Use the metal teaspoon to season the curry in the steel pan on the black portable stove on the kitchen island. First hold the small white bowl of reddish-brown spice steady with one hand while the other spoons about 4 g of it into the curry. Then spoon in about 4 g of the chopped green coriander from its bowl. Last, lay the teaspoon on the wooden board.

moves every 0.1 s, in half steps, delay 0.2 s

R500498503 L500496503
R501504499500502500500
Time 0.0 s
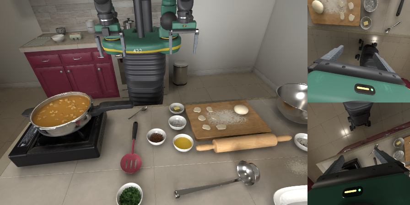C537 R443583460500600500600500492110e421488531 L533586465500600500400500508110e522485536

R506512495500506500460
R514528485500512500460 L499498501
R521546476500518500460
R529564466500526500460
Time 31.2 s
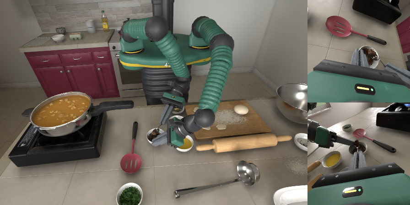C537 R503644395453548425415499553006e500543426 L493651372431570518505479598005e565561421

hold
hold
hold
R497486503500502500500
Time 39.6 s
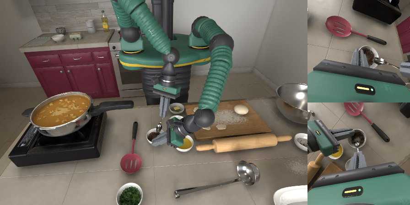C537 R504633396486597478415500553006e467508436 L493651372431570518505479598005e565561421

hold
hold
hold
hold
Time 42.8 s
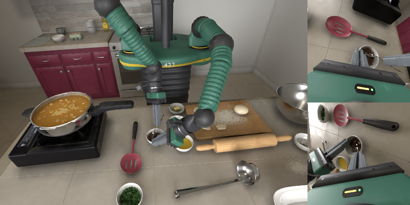C537 R497644394502584446449547572006e456520428 L492651372431570518505479598005e565561421

R497498506497490527500
R500502506495484539500
R503506503496482552500
R506510503498480561500
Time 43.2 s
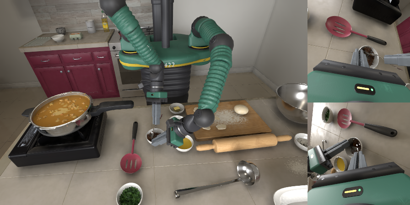C537 R496644394493582444438541567006e462519428 L492651372431570518505479598005e565561421

R508512506498482566500e612558493
R510512508498486566500
R511506509493492552500
R511496506483498532500
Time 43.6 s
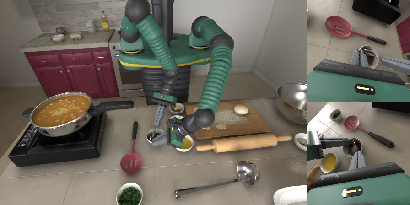C537 R497647395465571439418508556002e484526426 L492651372431570518505479598005e565561421

R513488502481500515500
R514486501485500508500
R516488499485500508500
R517486498480498510500e529536506
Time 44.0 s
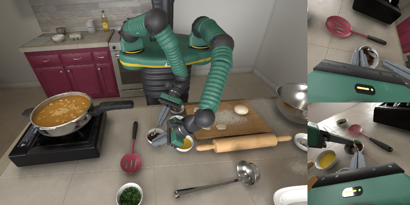C537 R499646395452556432417496555002e500537428 L493651372431570518505479598005e565561421

R511486498482498510500e514536498
R504486499490500507500e499522493
R500490500e495508494
hold
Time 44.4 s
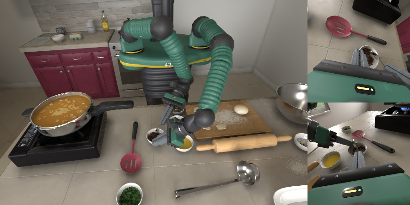C537 R502644394449544426417496555002e505543429 L493651372431570518505479598005e565561421

hold
hold
hold
R497496503
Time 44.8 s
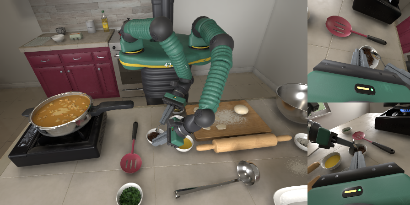C537 R502643394449543426417496555002e505544429 L493651372431570518505479598005e565561421

hold
hold
hold
R499498501
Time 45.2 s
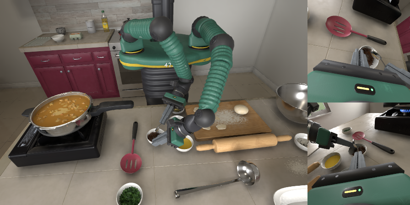C537 R502643394449543426417496555002e505544429 L493651372431570518505479598005e565561421

hold
hold
hold
hold
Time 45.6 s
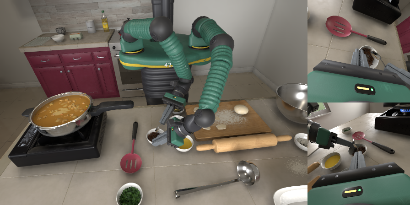C537 R502643394449543426417496555002e505544429 L493651372431570518505479598005e565561421

hold
hold
hold
hold
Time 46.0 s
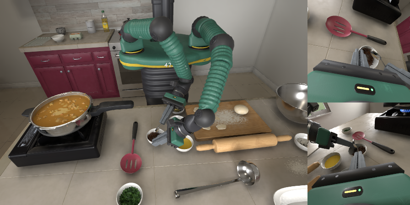C537 R502643394449543426417496555002e505544429 L493651372431570518505479598005e565561421

hold
hold
hold
hold
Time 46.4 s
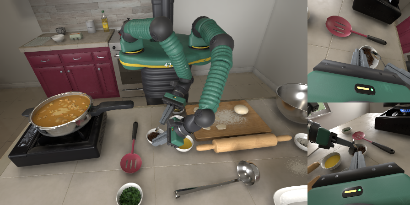C537 R502643394449543426417496555002e505544429 L493651372431570518505479598005e565561421

hold
hold
hold
hold
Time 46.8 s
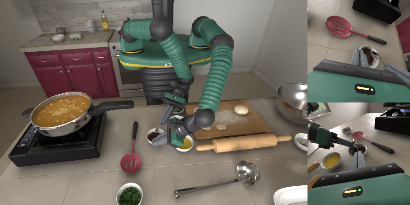C537 R502643394449543426417496555002e505544429 L493651372431570518505479598005e565561421

hold
hold
hold
hold
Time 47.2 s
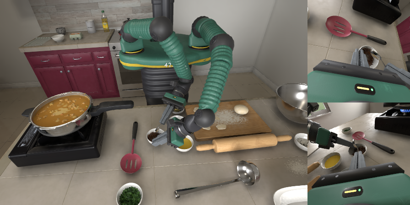C537 R502643394449543426417496555002e505544429 L493651372431570518505479598005e565561421

hold
hold
hold
hold
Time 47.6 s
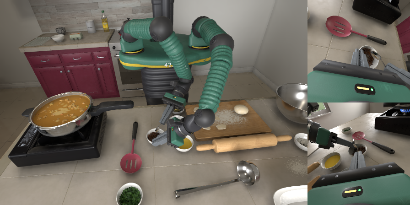C537 R502643394449543426417496555002e505544429 L493651372431570518505479598005e565561421

hold
hold
R492496512503506500500
R485494525507516499500
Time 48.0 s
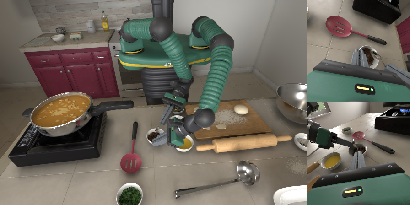C537 R502643394449543426417496555002e505544429 L493651372431570518505479598005e565561421

R474490543513530499500
R466488558518540500500
R460488566523548498500e467490484
R457488571526552498500e457492479
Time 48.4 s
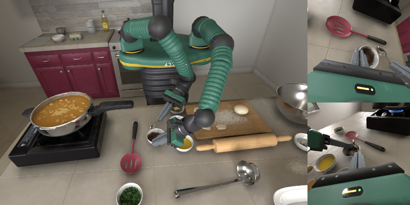C537 R498642401438549438426492567002e503543428 L493651372431570518505479598005e565561421

R454488571526552498500e453498478
R453492567526552498500
R450498561526552498500
R446506554526552498500
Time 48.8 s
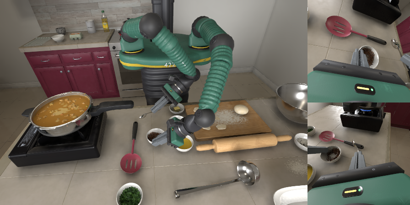C537 R489640416423558474455479587002e495540425 L493651372431570518505479598005e565561421

R444512545526552498500
R441518539526552498500
R443520535524548500500e426538478
R450524531521542500500
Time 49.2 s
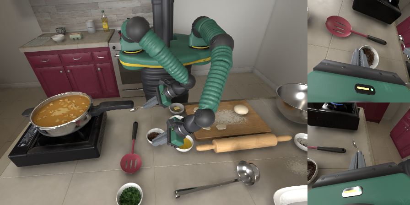C537 R478642426421560516490462592002e482542420 L493651372431570518505479598005e565561421

R465526524516532499500
R477528516510520499500
R488526508
R498522504
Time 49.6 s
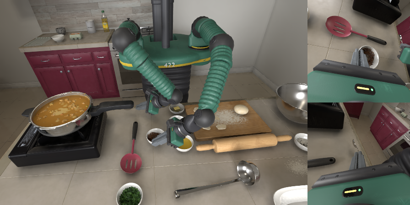C537 R469648432430555546515449585002e469550416 L492651372431570518505479598005e565561421

R501516501
R501510501
hold
R500500503500500500511
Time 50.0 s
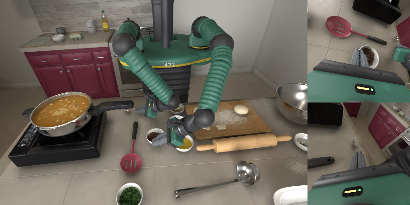C537 R468653432431555547516448584002e468554416 L493651372431570518505479598005e565561421

hold
hold
hold
hold
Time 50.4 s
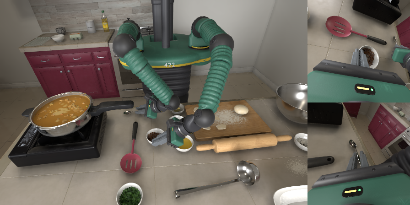C537 R468654432431555548516448584013e468555415 L493651372431570518505479598005e565561421

hold
hold
hold
R500494500500500500507
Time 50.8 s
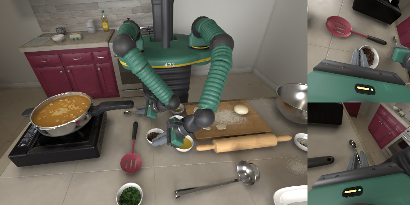C537 R468654432431555547516448584013e468555415 L493651372431570518505479598005e565561421

R499488499499500499513
R500484497496500501500
R500484497491496502500
R501488499480490505500
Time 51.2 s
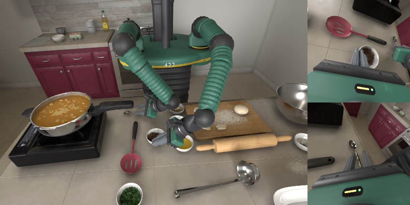C537 R468652432431556547516448584026e468554416 L493651372431570518505479598005e565561421

R501492501470484506500e525468507
R503496503463480507500e535472509
R504498504460478509500
R501500504458476511500
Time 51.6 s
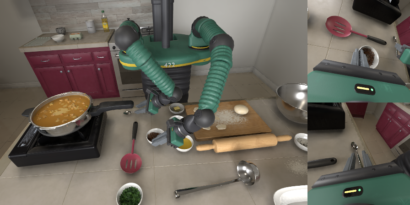C537 R468651431426560531510464593026e471548417 L493651372431570518505479598005e565561421

R501500504460478509500
R503498503469484504500
R500498503479488503500e528504507
R500498503
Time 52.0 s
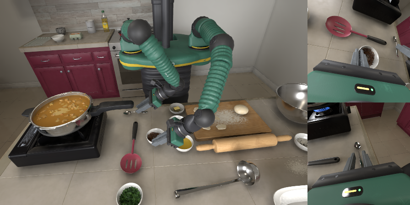C537 R469651432419559500495494600026e484544420 L493651372431570518505479598005e565561421

hold
R499498501500500500500
hold
hold
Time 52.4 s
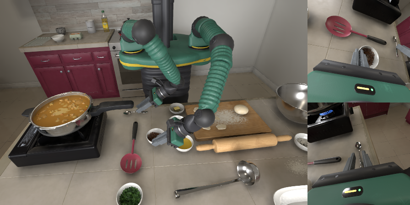C537 R469651432419558493491500600026e488544421 L493651372431570518505479598005e565561421

hold
R500498503500500500494
R500502503
R497508503499498501500
